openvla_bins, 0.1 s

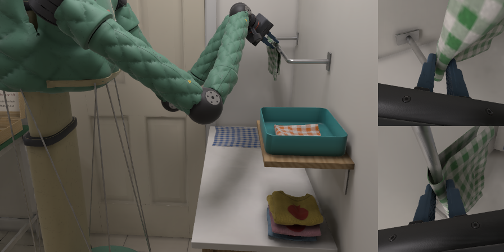R 360 -351 1568, 75 42 51, -62 71 33, 17. L 381 -416 1746, 75 42 51, -62 71 33, 17. Base. Camera 1477, -2 -94 -34

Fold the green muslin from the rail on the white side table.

127 128 128 128 128 128 38 127 128 128 128 128 128 35 128 128 128
